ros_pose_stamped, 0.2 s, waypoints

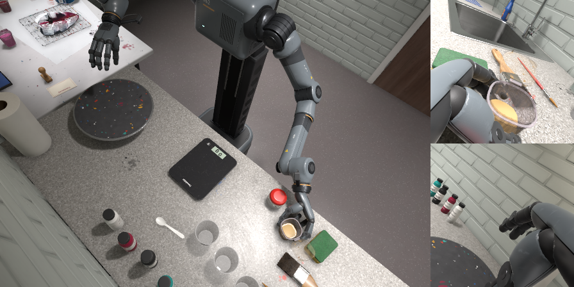R 539 -150 228, 45 31 -84, 70 47 54, 90, tips 17 -7 124, 28 100 125, 6 100 125, -17 100 121. L 499 679 34, 88 -4 -47, -4 -100 1, 51, tips 16 -10 123, 26 -77 124, 6 -79 124, -13 -42 57. Camera 878 575 928, -44 -29 -85, -67 74 9
right_pose: {position: {x: 0.5392, y: -0.1505, z: 0.2280}, orientation: {x: 0.450, y: 0.847, z: 0.251, w: 0.130}}
right_gripper: {position: 0.0900}
right_thumb: {thumb_x: 0.0169, thumb_y: -0.0067, thumb_z: 0.1236}
right_index: {index_x: 0.0284, index_y: 0.0996, index_z: 0.1250}
right_middle: {middle_x: 0.0056, middle_y: 0.0999, middle_z: 0.1249}
right_ring: {ring_x: -0.0173, ring_y: 0.0997, ring_z: 0.1214}
left_pose: {position: {x: 0.4992, y: 0.6795, z: 0.0338}, orientation: {x: 0.857, y: -0.015, z: 0.515, w: 0.017}}
left_gripper: {position: 0.0514}
left_thumb: {thumb_x: 0.0161, thumb_y: -0.0103, thumb_z: 0.1234}
left_index: {index_x: 0.0263, index_y: -0.0774, index_z: 0.1244}
left_middle: {middle_x: 0.0056, middle_y: -0.0791, middle_z: 0.1243}
left_ring: {ring_x: -0.0135, ring_y: -0.0422, ring_z: 0.0571}

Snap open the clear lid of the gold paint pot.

right_pose: {position: {x: 0.5390, y: -0.1497, z: 0.2283}, orientation: {x: 0.450, y: 0.847, z: 0.251, w: 0.130}}
right_gripper: {position: 0.0899}
right_thumb: {thumb_x: 0.0170, thumb_y: -0.0067, thumb_z: 0.1237}
right_index: {index_x: 0.0289, index_y: 0.0995, index_z: 0.1250}
right_middle: {middle_x: 0.0056, middle_y: 0.1001, middle_z: 0.1249}
left_pose: {position: {x: 0.4990, y: 0.6797, z: 0.0334}, orientation: {x: 0.857, y: -0.014, z: 0.514, w: 0.018}}
left_gripper: {position: 0.0546}
left_thumb: {thumb_x: 0.0167, thumb_y: -0.0090, thumb_z: 0.1234}
left_index: {index_x: 0.0264, index_y: -0.0806, index_z: 0.1244}
left_middle: {middle_x: 0.0056, middle_y: -0.0811, middle_z: 0.1243}
left_ring: {ring_x: -0.0133, ring_y: -0.0414, ring_z: 0.0576}
